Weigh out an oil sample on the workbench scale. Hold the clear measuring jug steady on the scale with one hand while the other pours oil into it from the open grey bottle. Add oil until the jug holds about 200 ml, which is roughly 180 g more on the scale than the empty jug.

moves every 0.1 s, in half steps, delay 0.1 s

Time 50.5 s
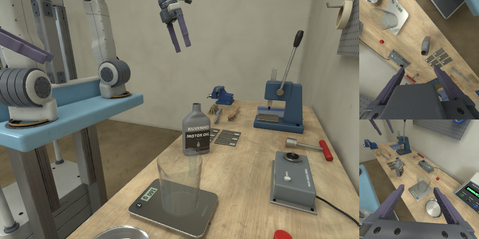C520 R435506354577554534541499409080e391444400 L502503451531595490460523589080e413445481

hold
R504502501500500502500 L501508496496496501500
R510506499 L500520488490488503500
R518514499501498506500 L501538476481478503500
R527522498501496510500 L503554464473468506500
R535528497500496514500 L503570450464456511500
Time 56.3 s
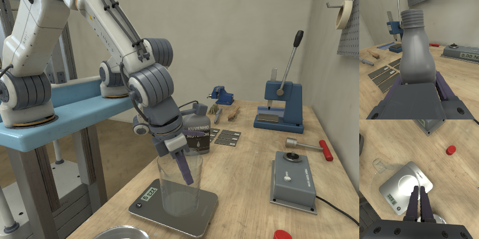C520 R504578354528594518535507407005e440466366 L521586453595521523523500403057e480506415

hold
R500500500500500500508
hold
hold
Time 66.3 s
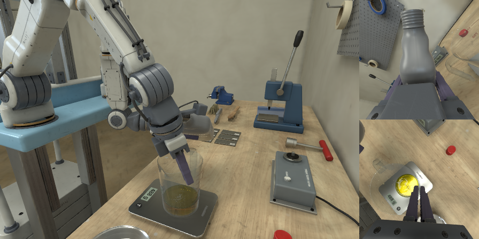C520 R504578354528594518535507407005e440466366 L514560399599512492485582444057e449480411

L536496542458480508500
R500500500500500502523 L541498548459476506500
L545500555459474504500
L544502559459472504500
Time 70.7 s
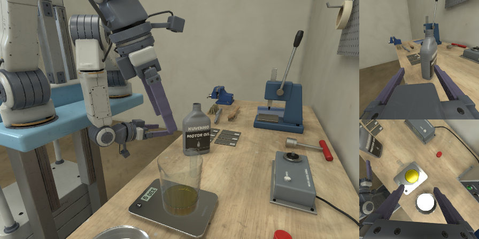C520 R492537347528594518535507407079e417450373 L483577438571521568569500428080e437491402

hold
L500500500
hold
hold
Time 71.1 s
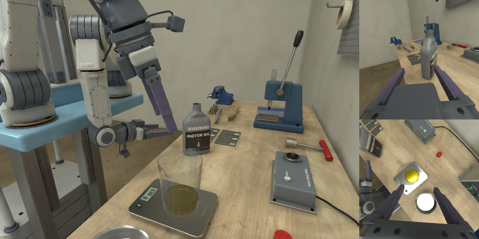C520 R492537347528594518535507407079e417450373 L483577438570521568569500428080e437491402

hold
hold
hold
hold
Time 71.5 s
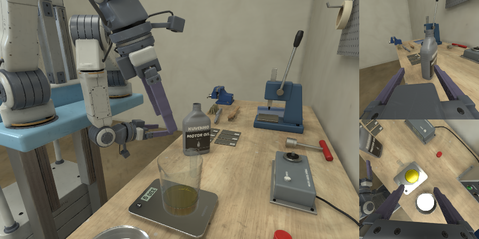C520 R492537347528594518535507407079e417450373 L483577438570521568569500428080e437491402

hold
hold
hold
hold
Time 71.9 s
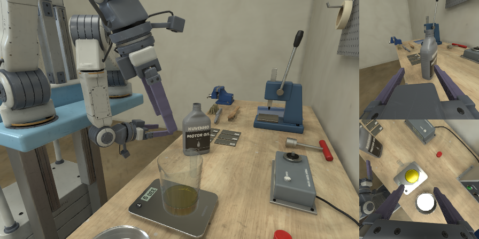C520 R492537347528594518535507407079e417450373 L483577438570521568569500428080e437491402

hold
hold
hold
hold
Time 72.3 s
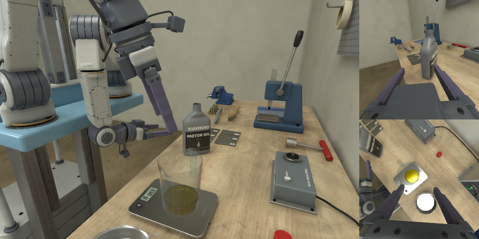C520 R492537347528594518535507407079e417450373 L483577438570521568569500428080e437491402

done
